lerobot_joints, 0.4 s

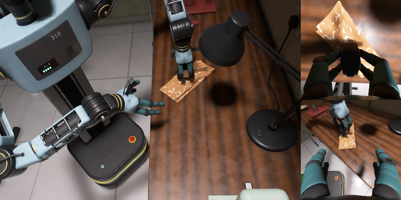R joints 62 22 -72 106 79 -52 79, 398 149 150, -1 79 -62, 100 -5 -7, 112, tips 19 -66 131, 19 66 131, -19 65 131, -19 -66 131. L joints -17 122 -13 123 99 -48 170, 362 392 56, 3 4 -100, 74 -67 0, 25, tips 19 20 130, 19 -21 131, -19 -21 131, -19 20 131. Torso joints 641. Camera 846 -116 854, -49 31 -81, 68 72 -14
{"right_j1.pos": 61.7, "right_j2.pos": 21.7, "right_j3.pos": -72.2, "right_j4.pos": 106.0, "right_j5.pos": 78.9, "right_j6.pos": -52.1, "right_j7.pos": 79.1, "right_grip.pos": 100, "right_thumb_x.pos": 18.6, "right_thumb_y.pos": -66.2, "right_thumb_z.pos": 131.3, "right_index_x.pos": 18.6, "right_index_y.pos": 65.7, "right_index_z.pos": 131.5, "right_middle_x.pos": -18.6, "right_middle_y.pos": 65.5, "right_middle_z.pos": 130.9, "right_ring_x.pos": -18.6, "right_ring_y.pos": -65.8, "right_ring_z.pos": 131.1, "left_j1.pos": -16.7, "left_j2.pos": 121.6, "left_j3.pos": -12.7, "left_j4.pos": 123.3, "left_j5.pos": 98.8, "left_j6.pos": -48.1, "left_j7.pos": 170.1, "left_grip.pos": 22, "left_thumb_x.pos": 18.7, "left_thumb_y.pos": 19.9, "left_thumb_z.pos": 129.8, "left_index_x.pos": 18.6, "left_index_y.pos": -20.9, "left_index_z.pos": 130.9, "left_middle_x.pos": -18.6, "left_middle_y.pos": -20.7, "left_middle_z.pos": 130.7, "left_ring_x.pos": -18.6, "left_ring_y.pos": 20.3, "left_ring_z.pos": 130.8, "t1.pos": 640.9}

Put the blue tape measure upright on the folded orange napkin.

{"right_j1.pos": 61.7, "right_j2.pos": 21.7, "right_j3.pos": -72.2, "right_j4.pos": 106.1, "right_j5.pos": 78.8, "right_j6.pos": -52.1, "right_j7.pos": 79.1, "right_grip.pos": 100, "right_thumb_x.pos": 18.6, "right_thumb_y.pos": -66.1, "right_thumb_z.pos": 131.5, "right_index_x.pos": 18.6, "right_index_y.pos": 66.2, "right_index_z.pos": 131.6, "right_middle_x.pos": -18.6, "right_middle_y.pos": 65.4, "right_middle_z.pos": 131.0, "right_ring_x.pos": -18.6, "right_ring_y.pos": -65.7, "right_ring_z.pos": 131.3, "left_j1.pos": -20.6, "left_j2.pos": 120.6, "left_j3.pos": -11.0, "left_j4.pos": 122.4, "left_j5.pos": 96.4, "left_j6.pos": -46.9, "left_j7.pos": 171.6, "left_grip.pos": 9, "left_thumb_x.pos": 18.6, "left_thumb_y.pos": -9.8, "left_thumb_z.pos": 113.9, "left_index_x.pos": 18.6, "left_index_y.pos": 24.0, "left_index_z.pos": 99.4, "left_middle_x.pos": -18.6, "left_middle_y.pos": 24.1, "left_middle_z.pos": 99.4, "left_ring_x.pos": -18.6, "left_ring_y.pos": -24.5, "left_ring_z.pos": 99.9, "t1.pos": 641.0}
